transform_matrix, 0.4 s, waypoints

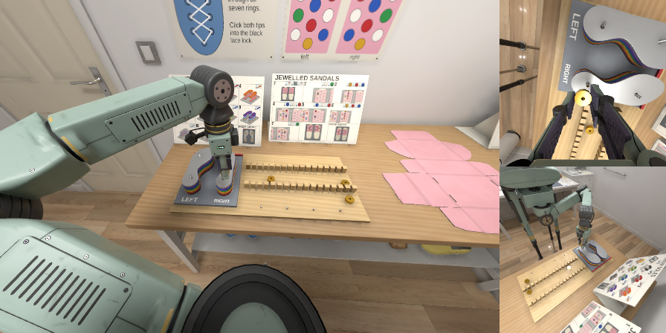R 590 99 125, 0 0 -100, 98 22 0, 25. Base. Head 3 45. Camera 237 4 496, 71 4 -71, 5 -100 0
matrix: -0.220 0.976 -0.001 0.590 0.976 0.220 -0.002 0.099 -0.002 -0.002 -1.000 0.125; gripper: 0.025
base: 0.000 0.000 0.000
head: 0.051 0.785

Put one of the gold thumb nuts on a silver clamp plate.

matrix: -0.498 0.867 -0.002 0.597 0.867 0.498 0.004 0.112 0.004 0.000 -1.000 0.114; gripper: 0.000
